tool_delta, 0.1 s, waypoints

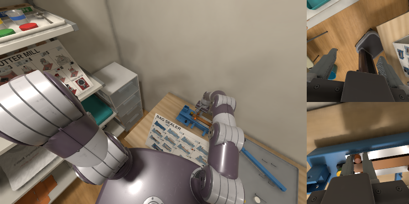R 386 814 495, 0 100 0, 78 0 -63, 23. L -349 513 240, -1 100 0, 96 0 27, 94. Base. Camera 904, 0 80 60, 100 0 0

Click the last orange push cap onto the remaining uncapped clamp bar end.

R500499501500500500505 L501500500500500500500 B500500500
